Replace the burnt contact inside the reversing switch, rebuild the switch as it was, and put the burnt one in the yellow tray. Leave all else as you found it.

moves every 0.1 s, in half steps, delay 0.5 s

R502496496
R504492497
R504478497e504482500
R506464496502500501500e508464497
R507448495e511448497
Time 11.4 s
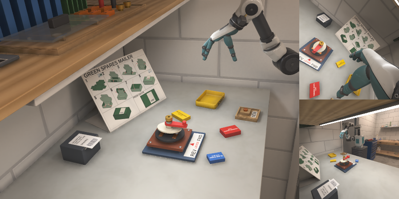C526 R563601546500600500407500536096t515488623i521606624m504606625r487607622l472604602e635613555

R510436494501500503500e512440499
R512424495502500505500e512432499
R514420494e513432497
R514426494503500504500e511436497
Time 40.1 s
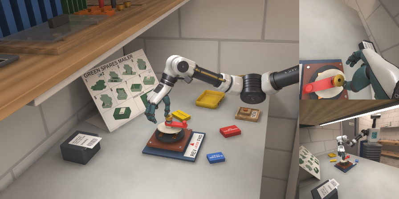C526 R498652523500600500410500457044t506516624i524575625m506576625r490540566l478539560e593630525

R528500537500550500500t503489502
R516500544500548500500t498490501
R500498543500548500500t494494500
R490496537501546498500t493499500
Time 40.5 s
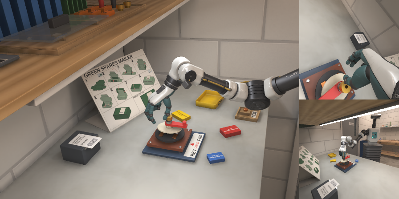C526 R502652521500600500401500489034t521527623i524575625m506576625r490540566l478539560e598636525

R479496527503546499500t491504500
R474496516502546501500t492509500
R474496498502546501500t496512499
R480494485502548501500t502512499
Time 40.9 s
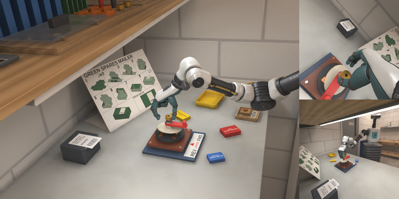C526 R505652529500600499402500519049t524512625i524575625m506576625r490540566l478539560e602638526

R493494474502548501500t506510500
R508496468499548502500t510504501
R525498470500546500500t510497501
R538502479500548500500t508490502
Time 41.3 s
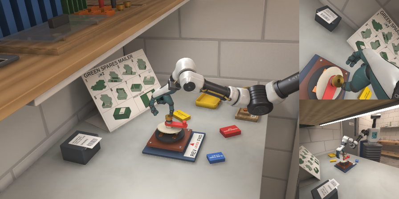C526 R500652533500600500415500553045t506516624i524575625m506576625r490540566l478539560e594639517

R549502496500560500500t503484503
R553502507499570497500t497481503
R536502496499574497500t492484502
R514502478501570498500t490492500
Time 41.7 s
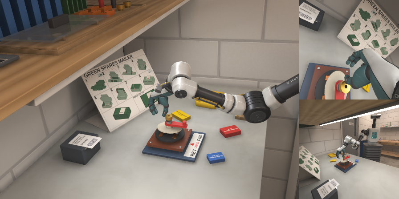C526 R501652529499600500434500575027t516533622i524575625m506576625r490540566l478539560e590639505

R499500475501544498500t493499499
R498498486501518498500t497504499
Rt499506500
Rt500505500
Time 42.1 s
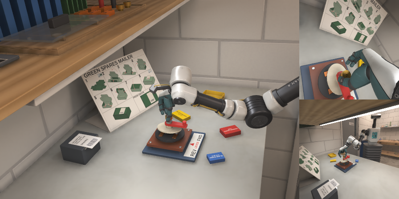C526 R509652529500600499476500597047t521514625i524575625m506576625r490540566l478539560e588639499

Rt500505500i500495500m500495500
Rt500505500
Ri500495500m500495500
Rt500504500i500495500m500495500
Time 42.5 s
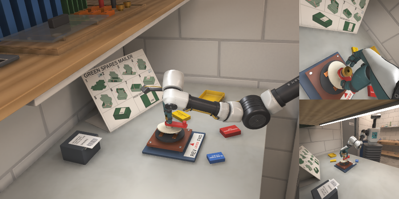C526 R508653526500600500496500600044t515516624i524575625m506576625r490540566l478539560e584636494

Rt500504500i500495500m500495500
Rt500504500i500495500m500495500
Rt500504500i500495500m500495500
Rt500505500i500495500m500495500
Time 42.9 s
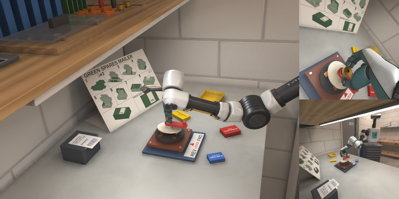C526 R509653526500600500496500600033t515522624i523570625m506570625r490540566l478539560e584636494

Rt500503499i500498499m500498499
Rt500510497i499496498m500496497r500500498l501501498
Rt501516495i499493497m500493496r500500497
Rt501517496i499492498l501501497
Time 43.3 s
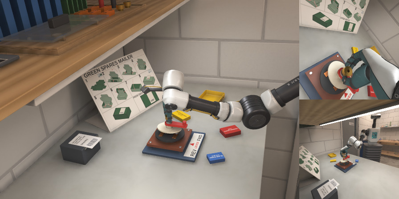C526 R509653526500600500496500600024t515525625i524564626m506564626r490540566l478539560e584636494

R503494499502492501500t501516496i499492498m500492497r500500497
R503496499499458502500r500500497l500500498
R503496499499418502500r500500497l500500498
R503496499500398500500r500500497l500500498
R503496499502392501500
R501496498500392500500r499501497l500501498
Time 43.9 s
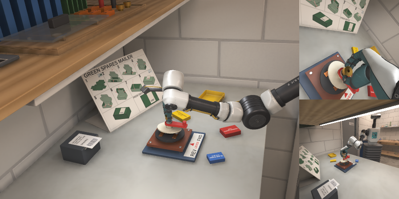C526 R508653526500600500494500600022t516527624i524564625m506564625r491540563l479540557e584636494

R501496498500392500500
R502496496500390500500
R504496497497392501500r500501499l500501498
R504496497497396501500
